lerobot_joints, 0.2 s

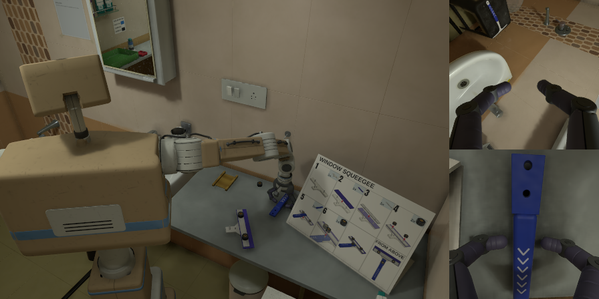R joints 62 65 -106 42 -51 21 27, 275 -664 3, 0 1 -100, 65 76 1, 40, tips 0 -28 130, 0 28 130. L joints 19 46 -37 140 8 -86 -104, 452 286 271, 86 9 -51, 42 46 78, 35, tips 0 26 146, 0 -25 146. Torso joints 606. Base. Camera -799 -300 1076, 82 -9 -57, -11 -99 -1
{"right_j1.pos": 61.8, "right_j2.pos": 65.4, "right_j3.pos": -106.1, "right_j4.pos": 42.2, "right_j5.pos": -50.5, "right_j6.pos": 21.2, "right_j7.pos": 26.6, "right_grip.pos": 32, "right_thumb_x.pos": 0.0, "right_thumb_y.pos": -28.5, "right_thumb_z.pos": 130.1, "right_index_x.pos": 0.0, "right_index_y.pos": 28.1, "right_index_z.pos": 130.4, "left_j1.pos": 18.9, "left_j2.pos": 45.9, "left_j3.pos": -37.2, "left_j4.pos": 139.6, "left_j5.pos": 7.6, "left_j6.pos": -85.5, "left_j7.pos": -103.7, "left_grip.pos": 28, "left_thumb_x.pos": 0.0, "left_thumb_y.pos": 26.2, "left_thumb_z.pos": 146.1, "left_index_x.pos": 0.0, "left_index_y.pos": -25.5, "left_index_z.pos": 146.2, "t1.pos": 605.9, "forward.pos": 0.0, "left.pos": 0.0, "turn_left.pos": 0.0}

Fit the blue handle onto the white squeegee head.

{"right_j1.pos": 61.8, "right_j2.pos": 65.2, "right_j3.pos": -106.2, "right_j4.pos": 41.9, "right_j5.pos": -50.5, "right_j6.pos": 21.2, "right_j7.pos": 26.6, "right_grip.pos": 30, "right_thumb_x.pos": 0.0, "right_thumb_y.pos": -25.1, "right_thumb_z.pos": 130.1, "right_index_x.pos": 0.0, "right_index_y.pos": 25.2, "right_index_z.pos": 130.4, "left_j1.pos": 18.9, "left_j2.pos": 45.9, "left_j3.pos": -37.2, "left_j4.pos": 139.6, "left_j5.pos": 7.6, "left_j6.pos": -85.5, "left_j7.pos": -103.7, "left_grip.pos": 28, "left_thumb_x.pos": 0.0, "left_thumb_y.pos": 26.4, "left_thumb_z.pos": 146.2, "left_index_x.pos": 0.0, "left_index_y.pos": -25.8, "left_index_z.pos": 146.2, "t1.pos": 605.9, "forward.pos": 0.0, "left.pos": 0.0, "turn_left.pos": 0.0}
